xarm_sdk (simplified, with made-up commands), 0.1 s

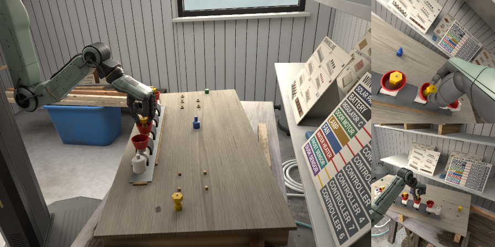R 445 -182 850, 0 0 -100, 88 -48 0, 10, tips 14 35 149, 24 74 150, 8 54 84, -14 50 74. Base. Camera 396 -1098 1264, 19 88 -44, 97 -24 -7
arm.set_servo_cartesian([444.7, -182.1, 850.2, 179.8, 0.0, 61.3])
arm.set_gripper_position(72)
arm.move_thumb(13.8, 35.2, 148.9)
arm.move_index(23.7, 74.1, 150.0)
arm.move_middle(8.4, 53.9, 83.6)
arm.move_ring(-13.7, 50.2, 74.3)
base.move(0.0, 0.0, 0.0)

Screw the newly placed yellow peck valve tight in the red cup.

arm.set_servo_cartesian([444.5, -181.9, 850.2, 179.8, 0.1, 61.3])
arm.set_gripper_position(0)
arm.move_thumb(21.7, 40.5, 147.8)
arm.move_index(21.3, 70.6, 148.9)
arm.move_middle(8.4, 53.9, 83.2)
arm.move_ring(-13.7, 50.2, 74.4)
base.move(0.1, 0.0, 0.0)
